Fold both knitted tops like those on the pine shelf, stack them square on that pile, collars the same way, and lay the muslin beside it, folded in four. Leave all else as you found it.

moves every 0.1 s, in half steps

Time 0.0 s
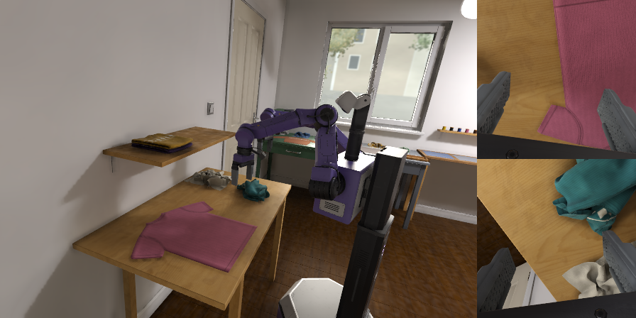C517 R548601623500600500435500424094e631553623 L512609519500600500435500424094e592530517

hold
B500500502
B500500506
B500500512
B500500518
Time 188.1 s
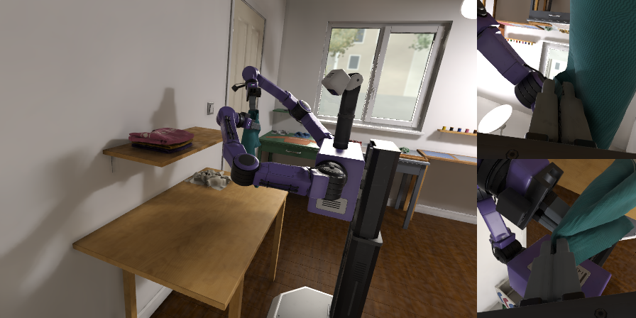C517 R521535568508579439499561579003e589533607 L529554566572526565433500574007e510572456

L502500499
hold
hold
hold
hold
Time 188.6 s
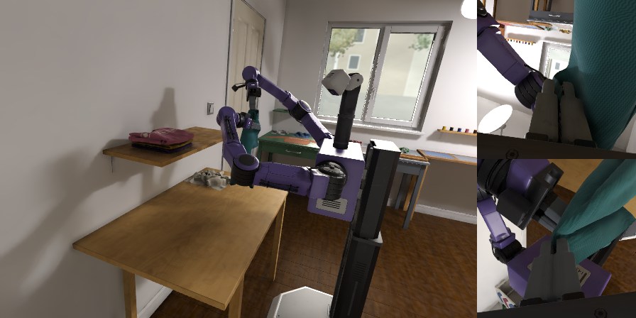C517 R521535568508579439499561579003e589533607 L529554566572526565433500574007e510572456

hold
hold
hold
hold
hold
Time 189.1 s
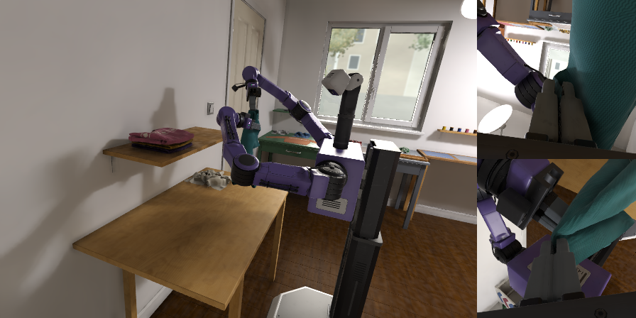C517 R521535568508579439499561579003e589533607 L529554566572526565433500574007e510572456

hold
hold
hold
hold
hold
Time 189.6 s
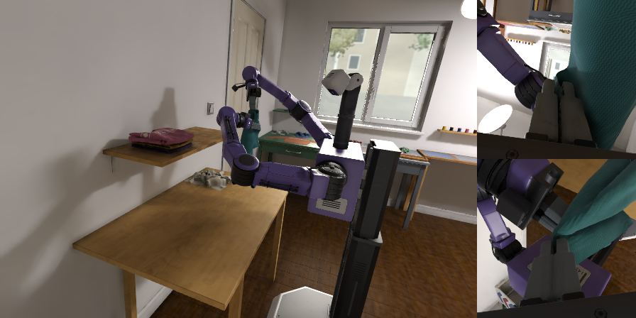C517 R521535568508579439499561579003e589533607 L529554566572526565433500574007e510572456

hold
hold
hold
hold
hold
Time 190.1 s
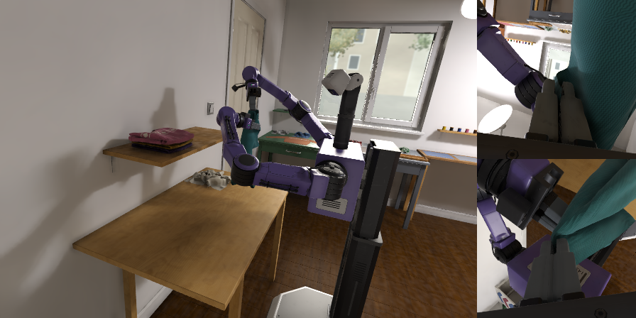C517 R521535568508579439499561579003e589533607 L529554566572526565433500574007e510572456

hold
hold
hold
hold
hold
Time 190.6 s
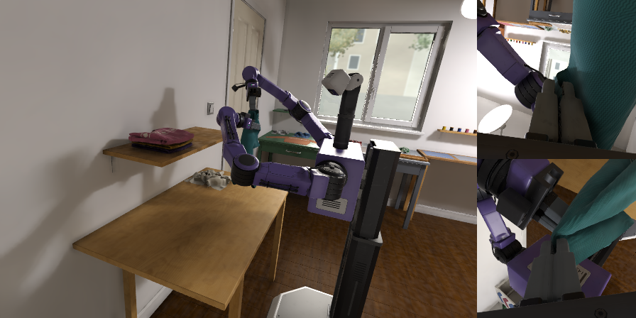C517 R521535568508579439499561579003e589533607 L529554566572526565433500574007e510572456

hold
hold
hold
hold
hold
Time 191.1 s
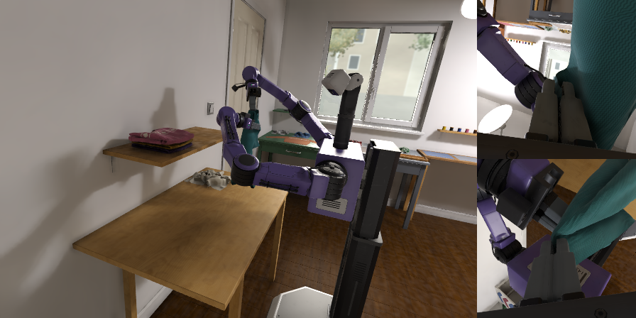C517 R521535568508579439499561579003e589533607 L529554566572526565433500574007e510572456

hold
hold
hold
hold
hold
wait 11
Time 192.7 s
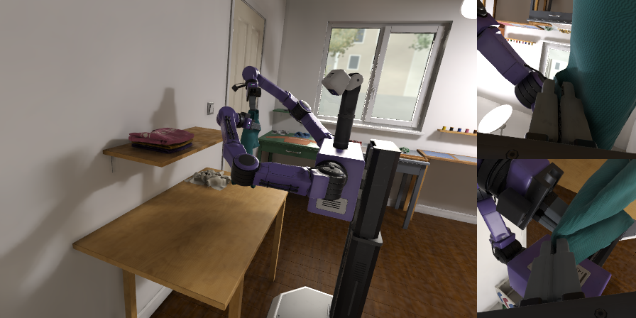C517 R521535568508579439499561579003e589533607 L529554566572526565433500574007e510572456

R502492504500500500512
R504486504500500500526
R507480510
R511478517500502500506 L499498498498498501500
R521472537503514501500 L496496491496496504500
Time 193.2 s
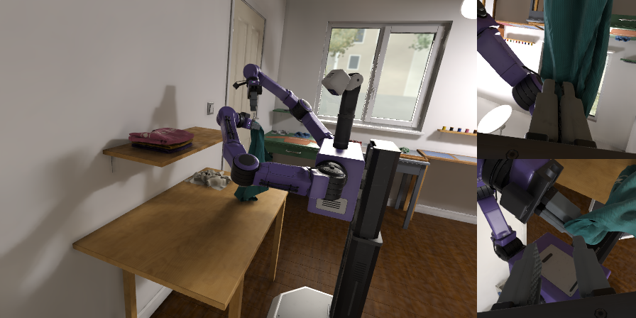C517 R522531570507579439500561579035e589532605 L529554566571526565432500574007e510572456

R532466555504528500505 L492494479491494509500
R547464575504538500500 L487490470488492513500
R555470587504540498500 L488486468487492513500e504474473
R555488587498544492500 L487482470486490516500e506468477
R548508579491548482505 L491480478485488514500e508464480
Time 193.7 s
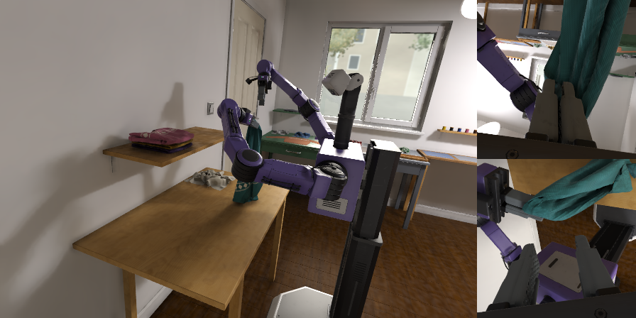C517 R533525588491580440525560576046e603531615 L526551560563540567428500569007e511567451

R544532574484550477500 L492478484483486515500e511454486
R543546572481550476500 L496474487483484515500e512454487
R542558566482550478500 L496470488484486517500
R541564560482550478505 L496470488484486517500
R537568547482552478500 L496470488486486516500
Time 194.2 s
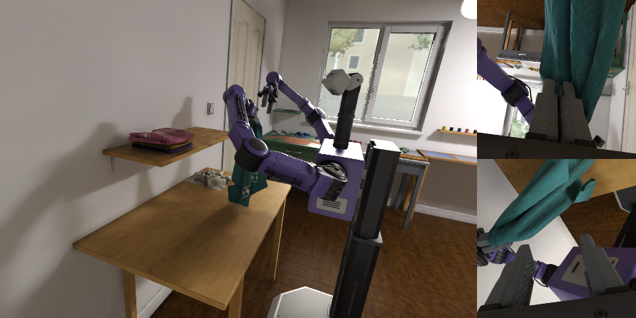C517 R542537603479573435562561549050e621543630 L525545557550555567420499560007e514556448

R531570536481550476500 L496470488486484516500
R525568523476546474500 L497468490487486515500
R521566516470540475504 L498468492487486515500
R521566512466536477500 L497468495489488514500
R521568510464534478500 L497468495489488514500
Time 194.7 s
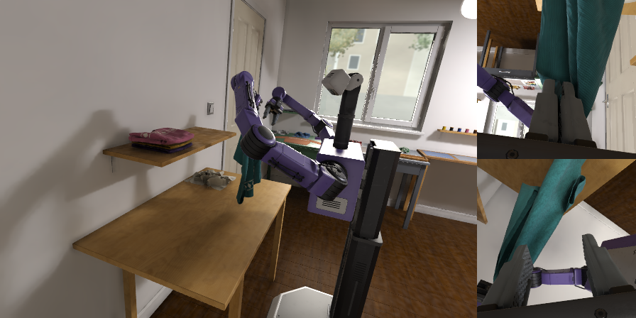C517 R548553608469563429584553510054e636559637 L524538555535567566414494552007e518546448

R521572507464534478500 L496468493490488516500
R520574504464536478504 L499468494490488516500
R521578501466536477500 L499466494490488516500
R521578501466536477500 L499466494489488514500
R518582500464534478500 L498464496490488516500
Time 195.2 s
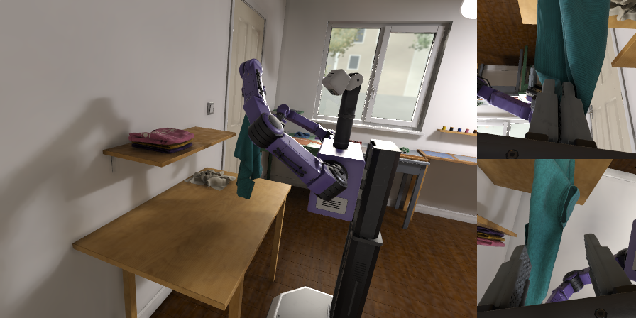C517 R552570609457549424589535472058e651575637 L523530553521576562411488544007e524536450

R517578498467532479500 L499468498489488514500
R512554496477522485500 L500478500e517482516
hold
L497498499501500502500
R497500499 L496500497501500502500
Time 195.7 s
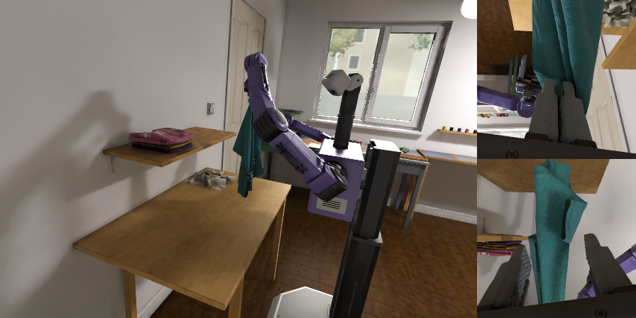C517 R554579608451542423587523457058e659583634 L523527554514579560410485541007e527532453

hold
hold
hold
hold
hold
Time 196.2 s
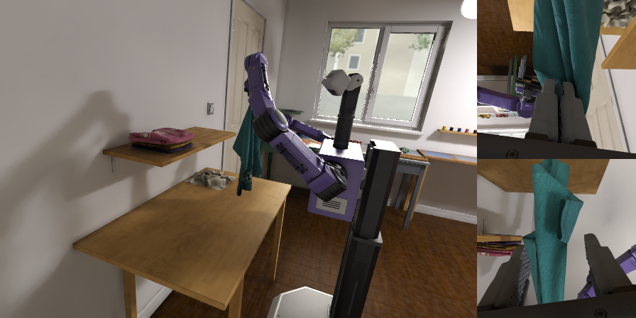C517 R554579608451542423587523457058e659583634 L523527553513579560410484541007e527532453

hold
hold
hold
hold
hold
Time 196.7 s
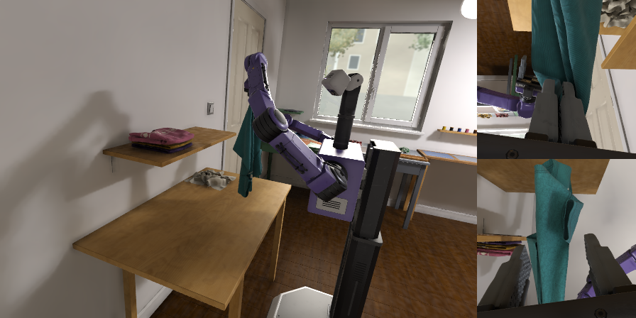C517 R554579608451542423587523457058e659583634 L523527553513579560410484541007e527532453

hold
R500500500
hold
hold
hold
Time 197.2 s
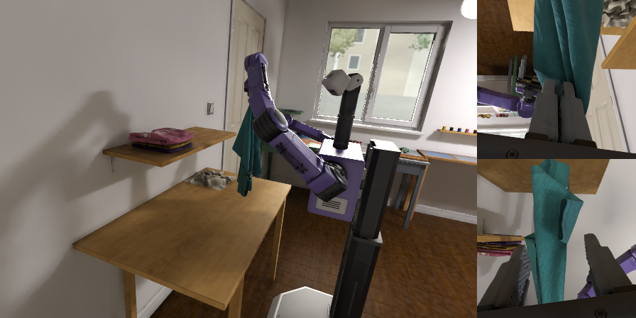C517 R554579608451542423587523457058e659583634 L523527553513579560410484541007e527532453

hold
hold
hold
hold
hold
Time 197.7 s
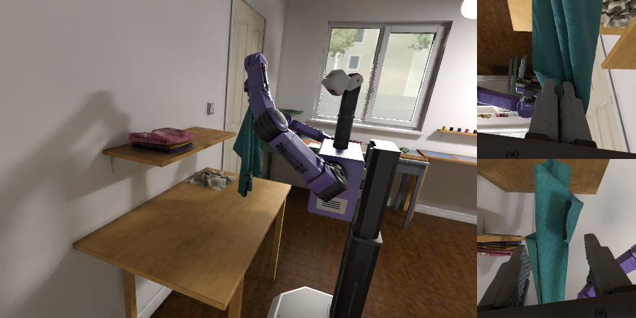C517 R554579608451542423587523457058e659583634 L523527553513579560410484541007e527532453

hold
hold
hold
hold
hold
hold
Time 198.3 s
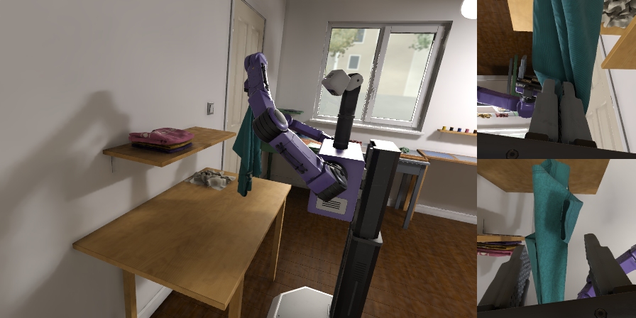C517 R554579608451542423587523457058e659583634 L523527553513579560410484541007e527532453

hold
hold
hold
hold
hold
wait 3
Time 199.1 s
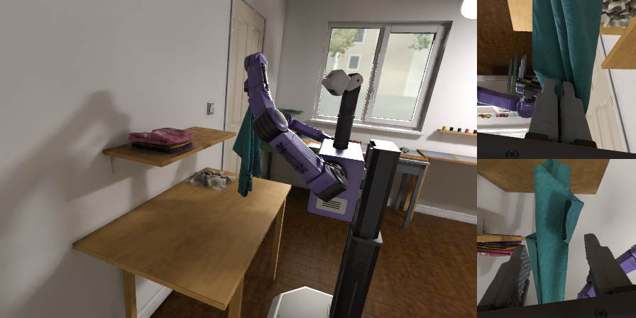C517 R554579608451542423587523457058e659583634 L523527553513579560410484541007e527532453

R489498492496494497500 L506500495500514504500
R479498486496486496500 L512500487497526508500
R471498479492480493500 L514502484496536511500
R470498479492480493500 L513504482496538513500
R470496479492480493500 L516504483496540513500
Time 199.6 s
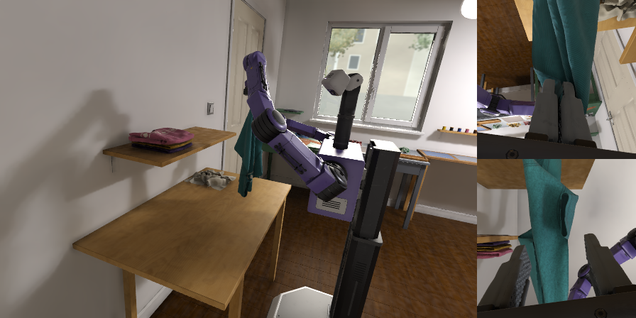C517 R549579605463540416593518467058e651577637 L526527550520581555423479560007e526533454

R471496479493480495497 L519502484496538513500
R473496478492480493500 L519502484495538512500
R471498479492480493500 L516502483496538511500e496506518
R471498479492480493500 L516502483497538513500
R471498479492480493500 L514504484497538513500
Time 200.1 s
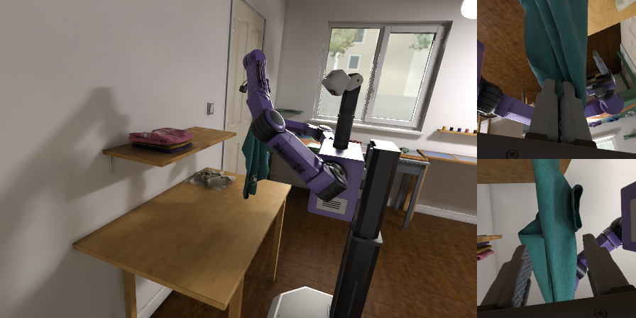C517 R542578600479536409598511482055e638569639 L530528547527585545447474581007e526534458

R471496479492480493500 L516504483496538513500
R471496479493480495497 L516502483495538512500
R471496479493480495500 L516502483496538513500
R471496479492480493497 L517502485496538513500
R471496479492480493500 L517504485496538513500
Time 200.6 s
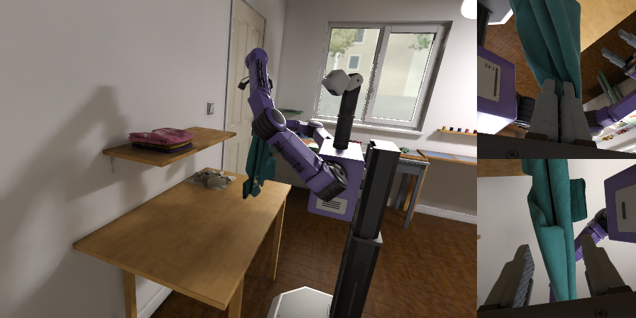C517 R536577595497531405600504498051e623563638 L533528543530589533477473593007e527533460

R470496477492480493500 L516502483495538512500
R471498479492480493500 L516502483496538511500
R472498480492482493500 L516502483496536511500
R481498485 L511502490497524508500
hold
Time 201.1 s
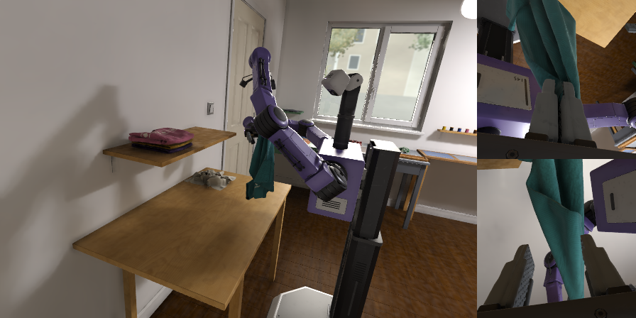C517 R530577591510526404599500511051e608561634 L536529540530593523503475597007e529531462

R499498498
R501500502500500500500
hold
L499500498
L499500498500502500500
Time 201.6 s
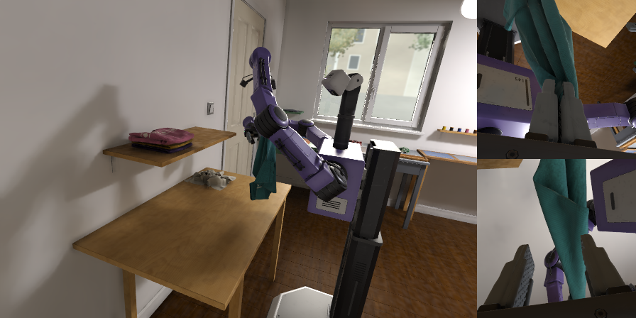C517 R530577591511526404599500511051e607561634 L536529540530593523504475597007e529531463

hold
R502498499
hold
hold
hold
